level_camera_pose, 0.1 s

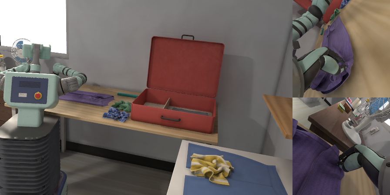R -807 711 2328, 1 100 0, -86 0 52, 0, tips 12 38 102, 18 48 105, 2 45 104. L -849 708 2160, -1 100 0, -100 -1 -5, 1, tips 13 -35 102, 16 -48 105, 3 -48 104. Base. Camera 748, 2 31 95, 100 -8 0
R298678832501600500414500552000t500500500i500500500m500500500 L288677790499600500400499495001t500500500i500500500m500500500 B500500500

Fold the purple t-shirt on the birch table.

R300675832501600500414501552000t504521489i499482491m501493496 L290675790500600500400500495000t503478489i501517492m501508496
